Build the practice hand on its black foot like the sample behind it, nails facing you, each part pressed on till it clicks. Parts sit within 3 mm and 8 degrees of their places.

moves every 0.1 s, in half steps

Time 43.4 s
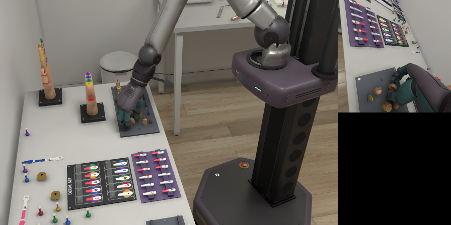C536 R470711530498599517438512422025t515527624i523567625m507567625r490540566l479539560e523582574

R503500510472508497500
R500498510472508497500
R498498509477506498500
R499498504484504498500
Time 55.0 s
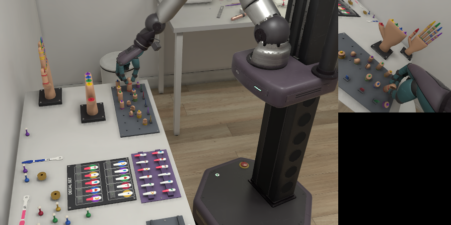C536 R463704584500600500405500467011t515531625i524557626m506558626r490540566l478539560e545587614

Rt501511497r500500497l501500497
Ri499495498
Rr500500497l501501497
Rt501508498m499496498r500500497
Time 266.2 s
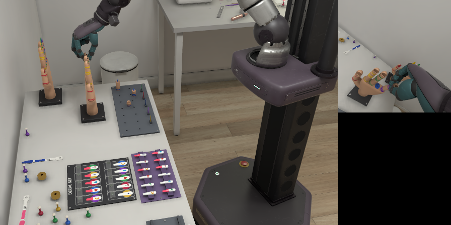C536 R431664556494600503402495479001t518539624i524552624m507559626r490543556l478541551e536575590

R503498500t499518493i498495498m499488494
Rt499516494i499497499
R503492500t499514495m499489495
R503488500t498509497i499500500m499492496
R504488498507504500500t498508497
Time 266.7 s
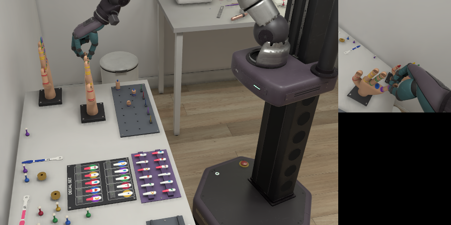C536 R431663556494600504402495479003t517538624i523553625m506558626r490543556l478541551e536575590

R504488495512508501500i499500500
R503492490517510500500i500499500
R503494490519510501500t498508498m500493497
R503500492516508502500
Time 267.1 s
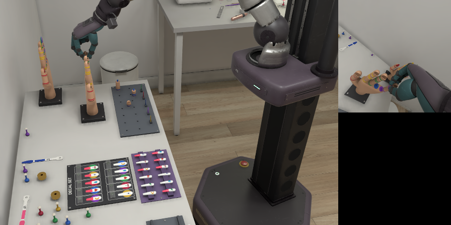C536 R431662555494599514401496484003t517537624i523553625m505558625r490543556l478541551e536572582

R504506495510506503500
Rt498508497
hold
hold
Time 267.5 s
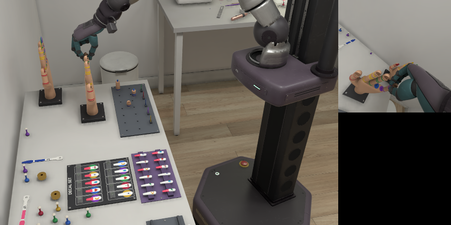C536 R432663555493598517401496486003t517538624i523553625m505558625r490543556l478541551e536571577

hold
Rr499498500
Rm500496498
hold
Rr500499501
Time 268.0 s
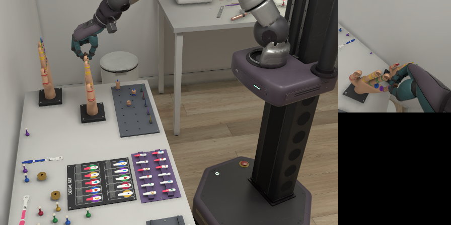C536 R432663555493598517401496485003t517538624i523553625m505559626r489541556l478541551e536571577

Rm500494498
Rt499507498r500499501
hold
hold
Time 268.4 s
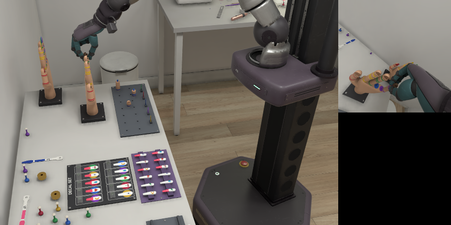C536 R432663555493598517401496485003t516538624i523553625m505559626r490540557l478541551e536571577

hold
R503498500494498501500
R504498501490496503500
R504496501485494504500
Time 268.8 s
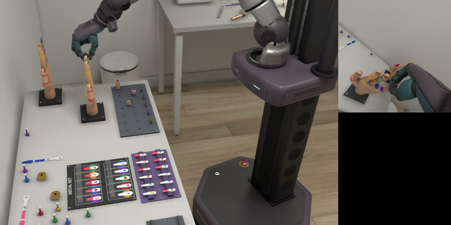C536 R432663554492599513401495484003t516538624i523553625m505559626r490540557l478541551e536571579

R504496501484494505500
hold
R504498501493498502500
hold
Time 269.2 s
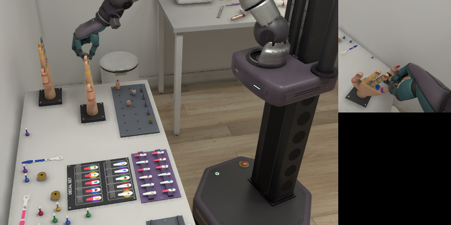C536 R432663554490599507402492482003t516538624i523553625m505559626r490540557l478541551e537571583

hold
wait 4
R500500500
R499500502
R499504502
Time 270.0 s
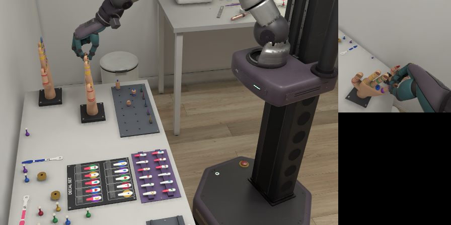C536 R432663554490599506402492482003t516538624i523553625m505559626r490540557l478541551e537571583

R499506502
R502508501
R503508500
R503506500e498504503
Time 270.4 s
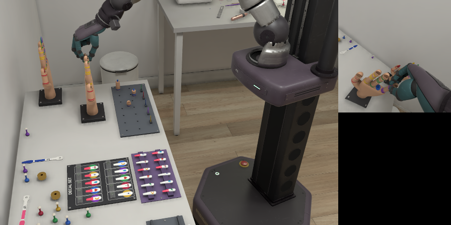C536 R432664554490599506402491482003t516538624i523553625m505559626r490540557l478541551e537572583

hold
hold
hold
hold
R504504501502506501500t499503499m501497498r500500508l501498508
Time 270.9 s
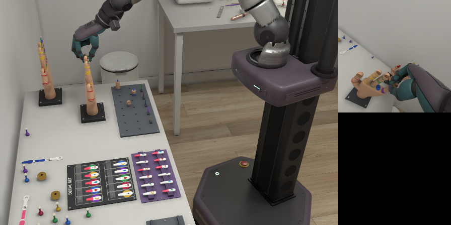C536 R431665554490599507402491483003t516538624i523553625m505559626r490540558l478541551e536572584

R504504501502510504500t500509497i499496498m501494497r500501507l501498507
R506506499502510504500t500515494i499493497m500491496r500502502l501499503
R504508501t501517494i499493497m499490496r500500497l501501498
R504512501r500500497
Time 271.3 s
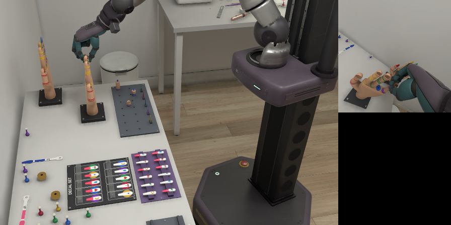C536 R432665554488599508401489487001t517540624i524551624m505560626r490541561l479540555e537571579

R505512504r500500497l500501498
R504512501t500514495m500488495r500501497l500500498
hold
Rt499512495m501489495r500501497l500501498
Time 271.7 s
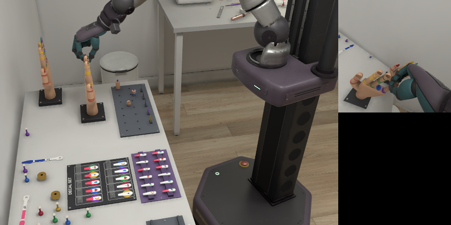C536 R432665554488599508401489487000t517541623i524550624m505560626r490541558l479540553e537570578

hold
hold
hold
R503506502r500501499l500500499
R502502504
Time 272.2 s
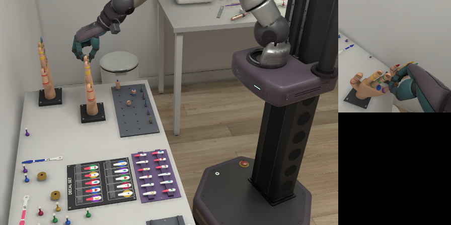C536 R432665554488599508401489487000t518541623i523550624m506561626r490542557l478542552e537570578

R500500503
R502498501
hold
hold
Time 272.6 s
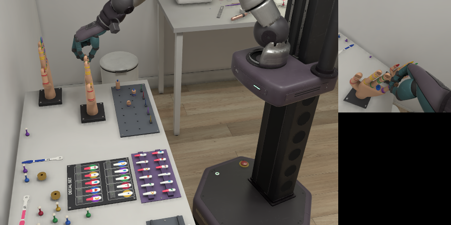C536 R432665554488599508401490487000t518541623i523549623m507561626r490543556l478541551e537570578

hold
Rt498511496i499498500m499489496
R502498501t497510497i499499500m499490496
R502492501t497509497
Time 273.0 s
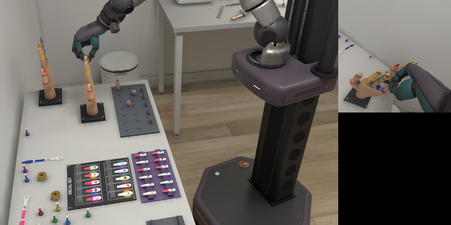C536 R432665554489599508401490487000t517541623i523549624m506561626r490543556l478541551e537570578

R502488501t498509497
R504484501499496502500t498509497
R506484502498492503500t498508497m500491496
R506492502498490503500
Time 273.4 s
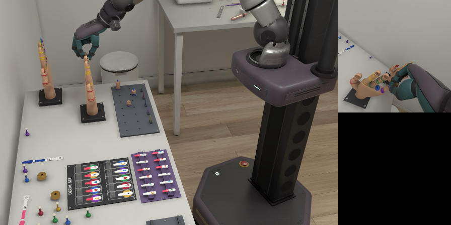C536 R432663554488599507402489486000t516540624i523549624m506561626r490543556l478541551e538570580

R504502501498492503500i500500499
hold
Ri500501500
R503500502t499508497
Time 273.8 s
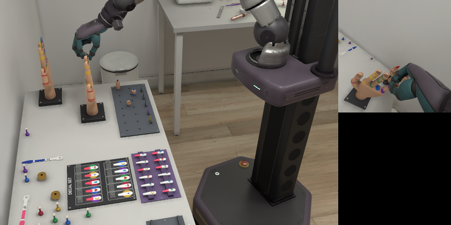C536 R432663554486599506402488482000t516540624i523550623m506561626r490543556l478541551e539570582

hold
hold
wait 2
Ri500499500m500494498r500499500
hold
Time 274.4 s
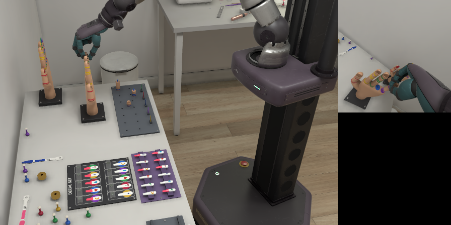C536 R432664555486599506402488482001t516540624i523550624m506561626r490542556l478541551e539570582

hold
Rr500499501
hold
Rm500495498r500499501
hold
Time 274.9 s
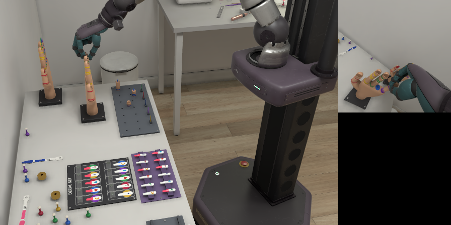C536 R432664555486599506402487482001t516540624i523550624m506562627r490541557l478541551e539570582

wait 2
Rr500499501
R503494500
R503488500r500499501
R502482501r500499500
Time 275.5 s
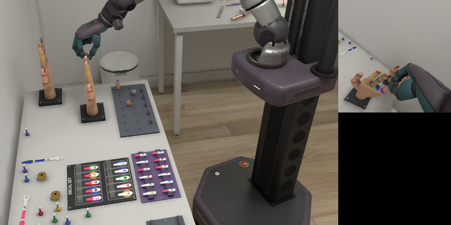C536 R432663554486599506402487482001t516540623i523550624m506562627r490539558l478541551e539570582

R503482502
R515496506r500499501
R531514513502498501500
R549534524
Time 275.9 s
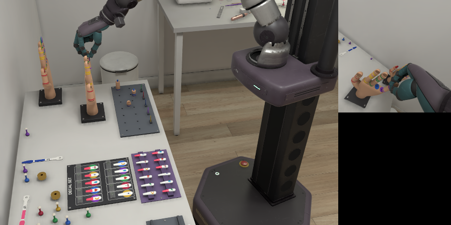C536 R434662555486599506402487482001t516540623i523550624m506562627r490538559l478541551e541569582

R562546531503496502500
R569556534503496502500
R574562535503496502500
R571566532
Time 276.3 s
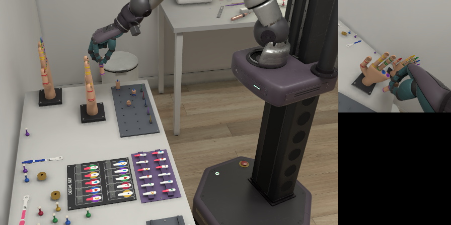C536 R445671561485598508403486480001t516540623i523550624m506562627r490538559l478541551e545565576

R566570531502496501500
R553578526
R541584525
R525586516504500501500
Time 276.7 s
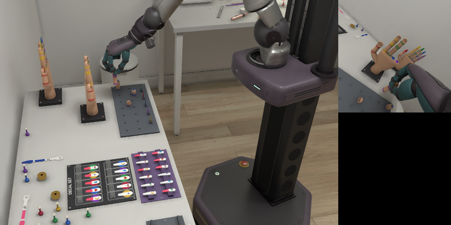C536 R455685566484598508404486478001t516540623i523550624m506562627r490538559l478541551e540566563

R514582511
R506568505
R503550502
R503528502
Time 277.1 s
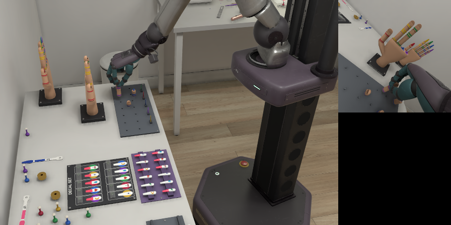C536 R456697567484598510404486478001t516540623i523550624m506562627r490538559l478541551e531573557

hold
R502502501
hold
hold
R502498501499500502500
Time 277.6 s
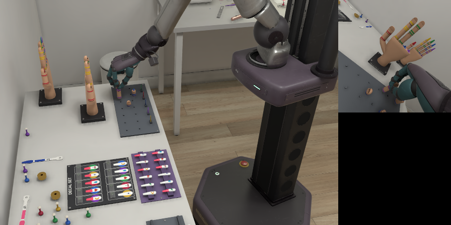C536 R456699567484598510404486478001t516540623i523550624m506562627r490538559l478541551e529574556

hold
hold
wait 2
R501502498
R501504498500500503500
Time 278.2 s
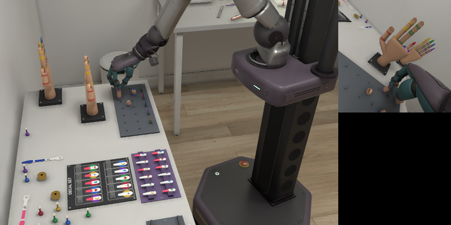C536 R456699567483598509404485478001t516540623i523550624m506562627r490538559l478541551e529574556

R501506498
R503510500
R502510501499500502500
R502508501
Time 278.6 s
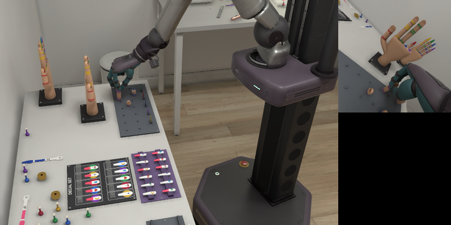C536 R456701567482598509404484478001t516540623i523550624m506562627r490538559l478541551e528576555

R502506501
hold
R501504498
hold
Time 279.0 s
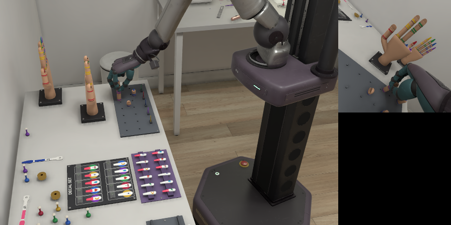C536 R456702567482598509404484478001t516540623i523550624m506562627r490538559l478541551e527577555

hold
R502498501
hold
hold
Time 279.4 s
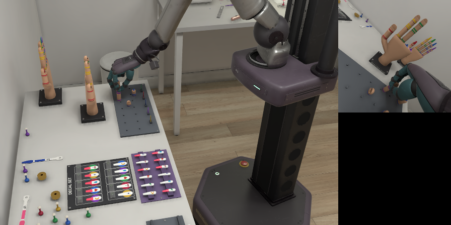C536 R456702567482598509404484478001t516540623i523550624m506562627r490538559l478541551e527577555

Rt500504499m500497499
Rt500501500i500499500m500499500
Rt500498500i500502500m500502500
Rt500496500i500505500m500504500
